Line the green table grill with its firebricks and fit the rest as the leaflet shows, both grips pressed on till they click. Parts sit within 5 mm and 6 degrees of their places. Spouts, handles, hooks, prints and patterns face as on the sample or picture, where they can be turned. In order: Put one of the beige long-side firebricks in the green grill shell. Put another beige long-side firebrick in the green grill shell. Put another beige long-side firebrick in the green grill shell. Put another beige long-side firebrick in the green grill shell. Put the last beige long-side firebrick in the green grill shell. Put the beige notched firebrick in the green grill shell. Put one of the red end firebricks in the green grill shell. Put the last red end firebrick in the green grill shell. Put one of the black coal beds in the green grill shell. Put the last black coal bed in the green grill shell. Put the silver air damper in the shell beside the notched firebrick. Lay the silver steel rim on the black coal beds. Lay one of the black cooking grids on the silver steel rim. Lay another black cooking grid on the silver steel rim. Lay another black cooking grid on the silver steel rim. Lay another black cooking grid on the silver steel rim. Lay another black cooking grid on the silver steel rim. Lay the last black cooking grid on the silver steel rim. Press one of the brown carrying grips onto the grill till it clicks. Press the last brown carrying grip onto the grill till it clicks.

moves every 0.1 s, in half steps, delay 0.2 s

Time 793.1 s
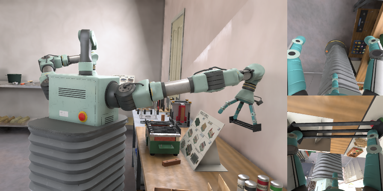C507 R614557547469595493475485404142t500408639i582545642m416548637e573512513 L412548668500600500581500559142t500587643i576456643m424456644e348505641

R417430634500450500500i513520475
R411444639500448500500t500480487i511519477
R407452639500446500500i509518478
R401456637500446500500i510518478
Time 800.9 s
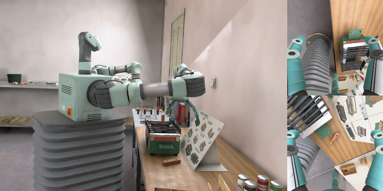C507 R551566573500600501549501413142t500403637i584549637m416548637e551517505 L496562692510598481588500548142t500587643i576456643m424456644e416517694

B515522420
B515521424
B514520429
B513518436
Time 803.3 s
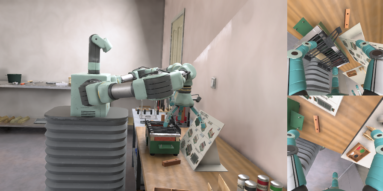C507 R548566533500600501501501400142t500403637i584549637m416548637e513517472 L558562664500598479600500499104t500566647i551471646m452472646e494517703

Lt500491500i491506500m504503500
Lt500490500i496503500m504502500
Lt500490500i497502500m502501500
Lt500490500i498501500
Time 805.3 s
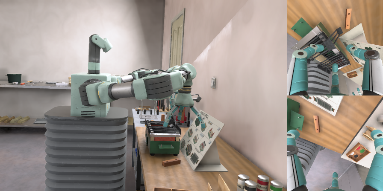C507 R548566533500600501501501400142t500403637i584549637m416548637e513517472 L558567664500598479600500499068t500542646i536479646m464479646e494520704

L498522498
L498522498
L496522498
L496520500
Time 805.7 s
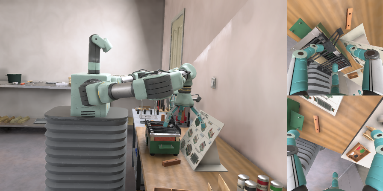C507 R548566533500600501501501400142t500403637i584549637m416548637e513517472 L558571664499598479600500498068t500542646i536479646m464479646e494522704

L496520500
L496520498
L496520498498500500500
L496520498
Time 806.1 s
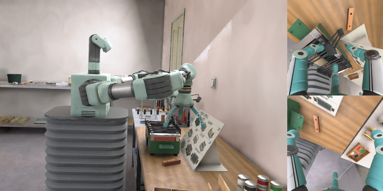C507 R548566533500600501501501400142t500403637i584549637m416548637e513517472 L558575664499598479600500498068t500542646i536479646m464479646e494524705

L496520498
L496518498
L498516498
L498514500
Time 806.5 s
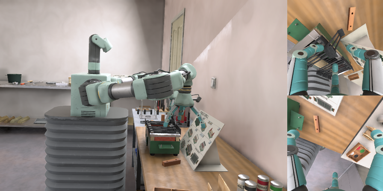C507 R548566533500600501501501400142t500403637i584549637m416548637e513517472 L558578663499598478600500498068t500542646i536479646m464479646e493526705

L498514500
L496512500
L496508498
L496506498
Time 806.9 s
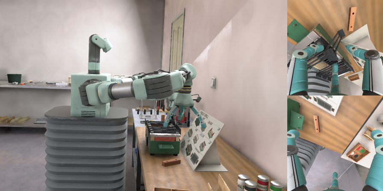C507 R548566533500600501501501400142t500403637i584549637m416548637e513517472 L558581664499598478600500498068t500542646i536479646m464479646e493528705

hold
L498502500
hold
hold
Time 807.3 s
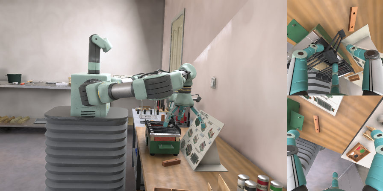C507 R548566533500600501501501400142t500403637i584549637m416548637e513517472 L557582663499598478600500498068t500542646i536479646m464479646e493528705

hold
L498498498500502498500t500498500i498501500m502501500
Lt500489500i491505500m509505500
Lt500488500i490506500m510506500
Lt500488500i490506500m510506500
Lt500497499i496502499m504502499
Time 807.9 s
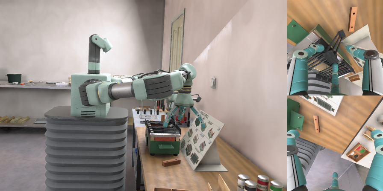C507 R548566533500600501501501400142t500403637i584549637m416548637e513517472 L558583664500598478600500497062t500538647i534480646m466481646e493529705

Lt500492496i487507495m513507495
Lt500485493i477512489m523512489
Lt500482492i473514486m527514486
Li473511487m527511487
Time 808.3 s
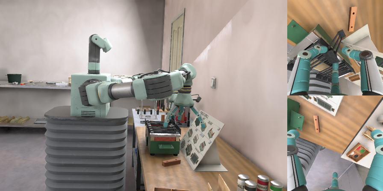C507 R548566533500600501501501400142t500403637i584549637m416548637e513517472 L558583663500598478600500497044t500527645i528485646m472486646e493529706

Lt500497499i477506490m523506490
Lt500504503i485501496m515501496
Lt500505502i486500496m514500496
hold
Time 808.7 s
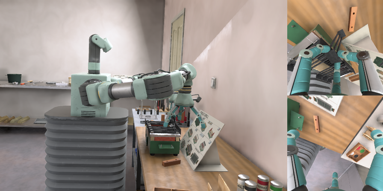C507 R548566533500600501501501400142t500403637i584549637m416548637e513517472 L558583664500598478600500497031t500515640i527492644m474493644e493529706

Li487500496m513500496
hold
Lt500498500i484503495m516502495
Lt500497499i482504494m518503494
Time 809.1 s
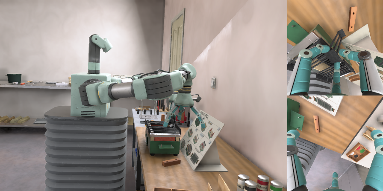C507 R548566533500600501501501400142t500403637i584549637m416548637e513517472 L558583663500598478600500497035t500520642i527491645m473491645e493529706

Lt500497499
L500496496502498500500t500499499i484503494m517502494
L511494487506496500500t500501501i485502495m516502495
L523492479512492501500t500502501m515502495
L533492470518490501500
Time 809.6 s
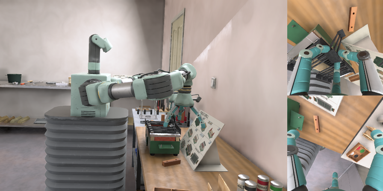C507 R548566533500600501501501400142t500403637i584549637m416548637e513517472 L558583663500598478600500498033t500517641i527492645m473492645e493529705

L538492466520490501500i486501496m514501496
L540492464522492501500t500501500
L542492464522492499500
L540486466522494499500
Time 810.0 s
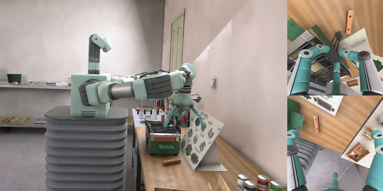C507 R548566533500600501501501400142t500403637i584549637m416548637e513517472 L563582659500599487600500502034t500519642i527491645m473492645e499527700

L535476470518496499500
L523462479514498499500t500499500i485502495m515502495
L511454487508498500500
L502462494
